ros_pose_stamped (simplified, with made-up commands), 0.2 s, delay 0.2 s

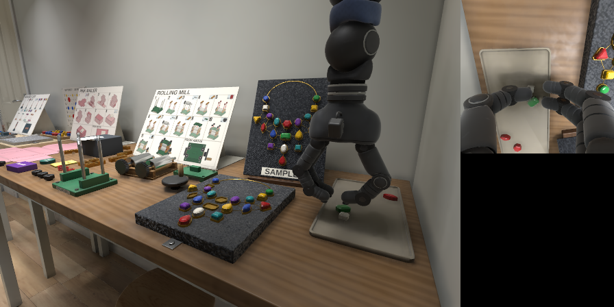R -132 -803 42, 0 0 -100, 92 39 0, 16, tips 0 -20 159, 15 19 160, -15 18 160. Base. Camera -388 -424 228, 84 -50 -23, -51 -86 -1
pose: {position: {x: -0.1320, y: -0.8031, z: 0.0423}, orientation: {x: -0.553, y: -0.833, z: -0.002, w: 0.001}}
gripper: {position: 0.0162}
thumb: {thumb_x: 0.0000, thumb_y: -0.0202, thumb_z: 0.1588}
index: {index_x: 0.0152, index_y: 0.0186, index_z: 0.1600}
middle: {middle_x: -0.0152, middle_y: 0.0184, middle_z: 0.1598}
base: {forward: 0.0000, left: 0.0000, turn_left: 0.000}

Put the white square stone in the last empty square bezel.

pose: {position: {x: -0.1446, y: -0.8110, z: 0.0359}, orientation: {x: -0.569, y: -0.822, z: 0.001, w: 0.002}}
gripper: {position: 0.0156}
thumb: {thumb_x: 0.0000, thumb_y: -0.0199, thumb_z: 0.1587}
index: {index_x: 0.0152, index_y: 0.0180, index_z: 0.1600}
middle: {middle_x: -0.0152, middle_y: 0.0185, middle_z: 0.1599}
base: {forward: -0.0001, left: 0.0000, turn_left: 0.000}
